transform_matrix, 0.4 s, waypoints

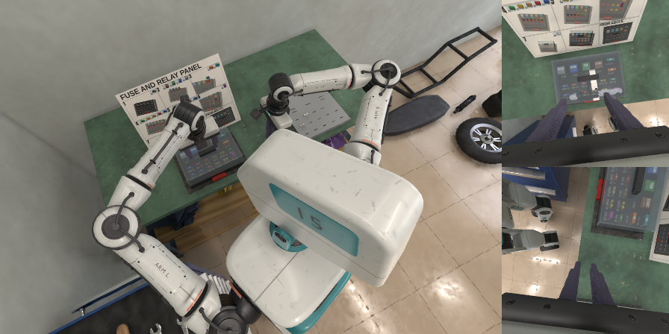R 366 -255 993, 3 10 -99, 95 -32 0, 21. L 486 -37 1048, 20 -7 -98, -32 -95 0, 80. Base. Camera 25 133 1822, 34 -27 -90, -71 -70 -5
right matrix: 0.317 0.948 0.031 0.366 0.943 -0.318 0.096 -0.255 0.101 -0.002 -0.995 0.993; gripper: 0.021
left matrix: 0.928 -0.315 0.196 0.486 -0.308 -0.949 -0.067 -0.037 0.207 0.001 -0.978 1.048; gripper: 0.080
base: 0.000 0.000 0.000

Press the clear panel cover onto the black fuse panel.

right matrix: 0.320 0.947 0.030 0.366 0.942 -0.322 0.096 -0.255 0.101 -0.002 -0.995 0.994
left matrix: 0.930 -0.315 0.190 0.451 -0.308 -0.949 -0.067 -0.015 0.201 0.004 -0.980 1.052
base: 0.000 0.000 0.001
